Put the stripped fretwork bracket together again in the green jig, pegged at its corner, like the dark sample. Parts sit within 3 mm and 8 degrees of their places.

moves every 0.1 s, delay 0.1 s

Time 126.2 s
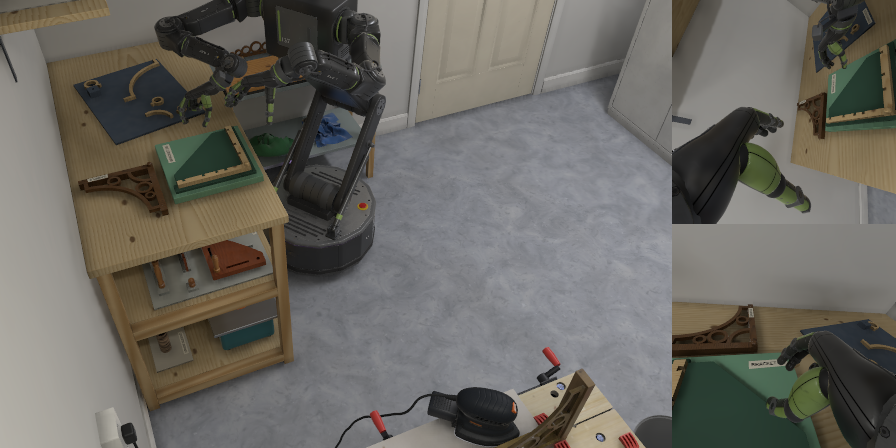C545 R387808680483590459402488515045t515516625i524576625m506576625r490540566l479539559e364765746 L445753611469591473585514449096t515512623i521394624m504394625r487393622l472396602e525752651

R475504547506512497500t500499500i500501500m500502500r500500501l500500501e484483530
R477504546510511495500e486487531 Le498500500
R478505545513510493500e488488532 Le498500500
R480506544514509491500e490484532
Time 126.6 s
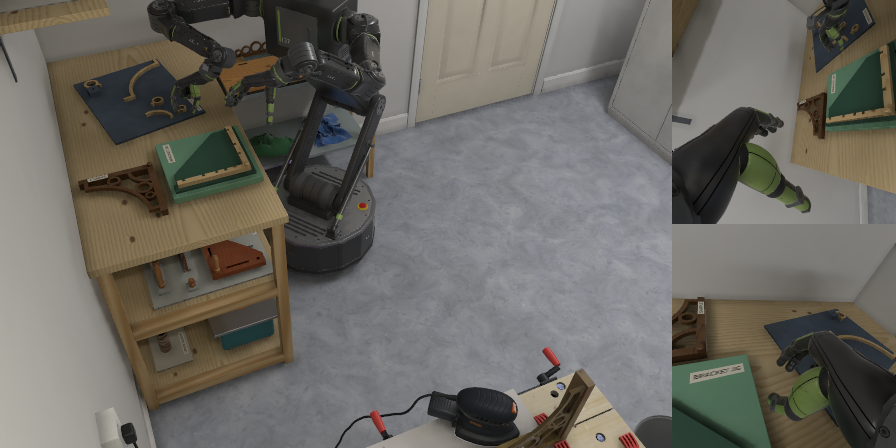C545 R376810700481593470405491531040t515520624i524575625m506575625r490540566l479539560e357757759 L446753611469591473585514450096t515512623i521394624m504394625r487393622l472396602e525752651

R482507544514509490500e492478532
R483510546513509490500e495479531
R484515547511509491500e495492534
R486522545508508493500
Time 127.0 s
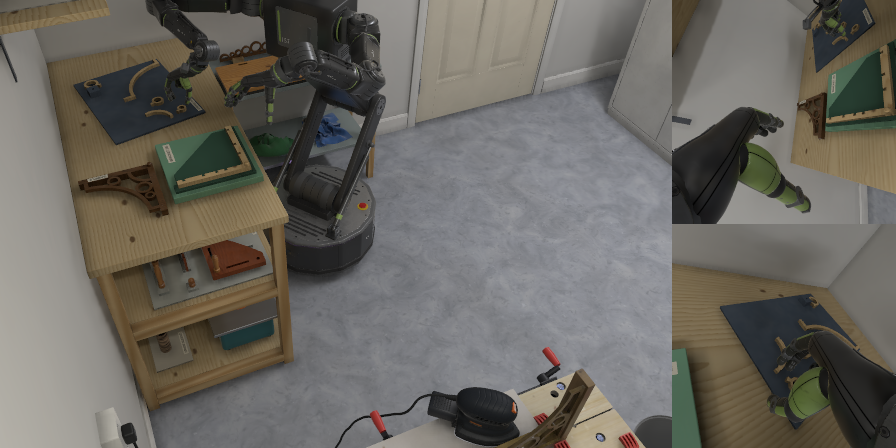C545 R368814720492599491409497542043t515518624i524576625m506576625r490540566l479539560e354749774 L445754611469591473585514449096t515512623i521394624m504394625r487393622l472396602e525752651

R489529541506507495500
R492531530503505497500
R496528518501503499500
R499517508
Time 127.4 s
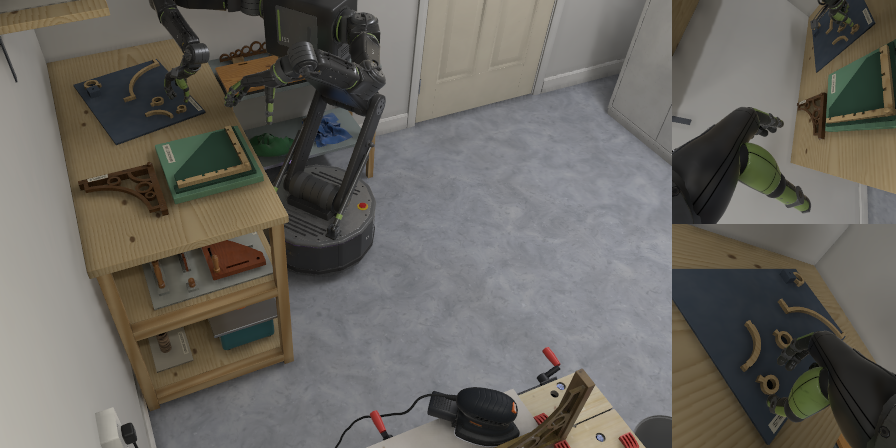C545 R363826737500600499414500551043t515518624i524576625m506576625r490540566l479539560e352754787 L445753611469591472585514449096t515512623i521394624m504394625r487393622l472396602e525752651

hold
hold
hold
R501499501
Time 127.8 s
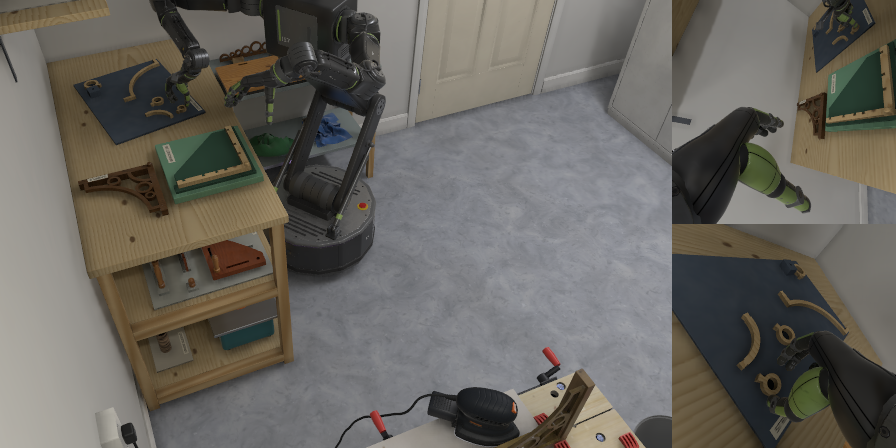C545 R363830739500600500414500552043t515518624i524576625m506576625r490540566l479539560e352756788 L445753611469591472585514449096t515512623i521394624m504394625r487393622l472396602e525752651

hold
R501500500
R502500500
R502499500
hold
